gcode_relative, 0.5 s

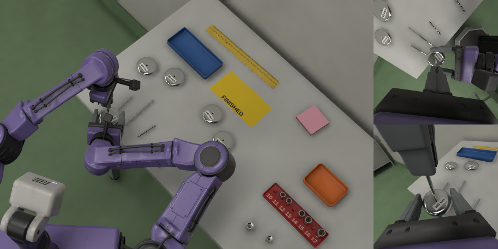R 529 -89 938, 87 -2 -50, -3 -100 0, 70. L 530 -90 1031, 0 0 -100, -96 29 0, 5. Camera -253 -291 2643, 41 -2 -91, 4 -100 4

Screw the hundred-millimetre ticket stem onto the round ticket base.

T1 G91 G1 X0.0 Y0.0 Z0.0 A0.0 B0.0 C0.0 S59.5
T2 G91 G1 X0.6 Y-0.3 Z0.2 A0.0 B0.0 C23.0 S15.9
